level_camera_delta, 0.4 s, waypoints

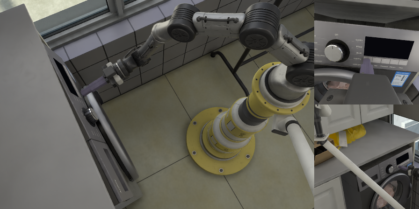R -260 881 349, -85 17 -50, -51 0 86, 0. Camera 884, 0 95 32, 100 0 0

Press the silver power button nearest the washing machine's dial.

R486502492501501499501
